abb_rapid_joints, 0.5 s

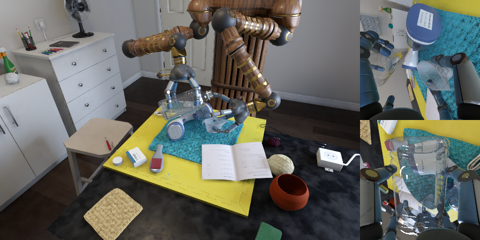R joints 51 80 -79 127 73 -84 -78, 638 -112 945, 36 27 -89, -84 51 -18, 153, tips 0 -90 180, 83 4 180, 5 82 180, -85 -4 180. L joints -38 109 135 124 -61 -104 -115, 584 16 846, 22 -87 -44, -81 8 -58, 160, tips 0 51 179, 129 0 166, 0 -129 166, -46 -6 177. Torso joints 185. Camera 1476 240 1468, -75 -34 -57, -40 92 -3
T_ROB_R: MoveAbsJ [51.4,80.2,-78.6,127.4,72.8,-83.6,-77.7], vmax, fine, tool0;
T_ROB_R: g_MoveTo 153.0;
T_ROB_R: Set_thumb [0.0,-90.1,179.7];
T_ROB_R: Set_index [83.3,4.0,179.8];
T_ROB_R: Set_middle [4.8,82.4,179.7];
T_ROB_R: Set_ring [-84.5,-4.3,179.6];
T_ROB_L: MoveAbsJ [-37.8,109.3,135.3,124.1,-60.7,-103.8,-115.0], vmax, fine, tool0;
T_ROB_L: g_MoveTo 160.3;
T_ROB_L: Set_thumb [0.0,51.0,178.8];
T_ROB_L: Set_index [129.1,0.0,166.2];
T_ROB_L: Set_middle [0.0,-128.8,166.1];
T_ROB_L: Set_ring [-46.2,-5.6,177.0];
Set_torso [185.0];

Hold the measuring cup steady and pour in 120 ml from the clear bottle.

T_ROB_R: MoveAbsJ [46.8,84.1,-83.3,129.7,65.1,-88.7,-73.0], vmax, fine, tool0;
T_ROB_R: g_MoveTo 138.0;
T_ROB_R: Set_thumb [2.0,-67.4,180.7];
T_ROB_R: Set_index [49.3,-20.0,175.8];
T_ROB_R: Set_middle [-20.2,48.5,174.7];
T_ROB_R: Set_ring [-48.5,20.5,175.6];
T_ROB_L: MoveAbsJ [-37.8,109.2,135.4,124.1,-60.6,-103.8,-115.1], vmax, fine, tool0;
T_ROB_L: g_MoveTo 145.1;
T_ROB_L: Set_thumb [0.0,44.5,176.3];
T_ROB_L: Set_index [129.4,0.0,166.0];
T_ROB_L: Set_middle [0.0,-129.2,165.9];
T_ROB_L: Set_ring [-38.4,1.1,174.9];
